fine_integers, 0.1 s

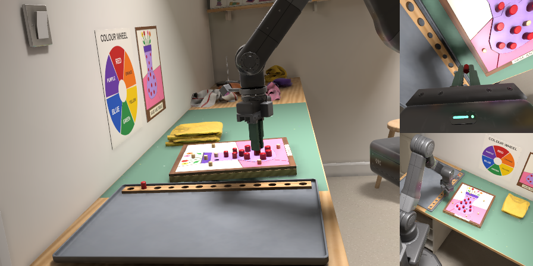R 451 -173 102, 0 1 -100, -67 -75 -1, 13. Base. Camera 733 960 420, -12 -97 -23, -98 14 -10
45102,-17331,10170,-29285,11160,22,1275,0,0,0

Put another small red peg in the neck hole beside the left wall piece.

47861,-22276,10129,-29029,11902,-26,783,1,2,-1
